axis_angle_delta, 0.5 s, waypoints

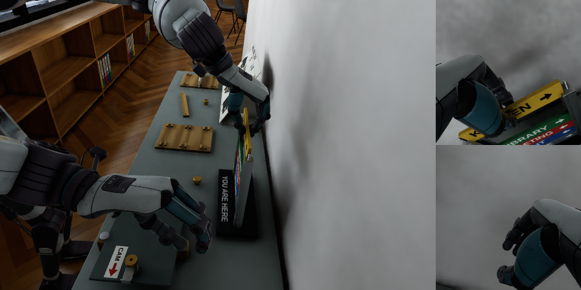R 579 -624 274, 59 -27 -76, 69 -32 65, 29, tips 21 33 153, 30 83 154, 6 83 155. L 755 -314 283, 6 -3 -100, -98 17 -6, 3, tips 21 -46 153, 30 -69 155, 5 -70 154. Base. Camera 554 -896 663, 17 79 -58, 98 -16 7

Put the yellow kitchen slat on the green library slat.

right position: -0.1 0.1 0.0; gripper: 2.9; thumb: 0.0 0.0 0.0; index: 0.0 0.0 0.0
left position: 0.0 0.0 -4.1; gripper: 0.0; thumb: 0.2 -1.4 -0.4; index: 0.0 0.9 -0.3; middle: 0.0 0.4 -0.2
base: 0.0 0.0 0.0
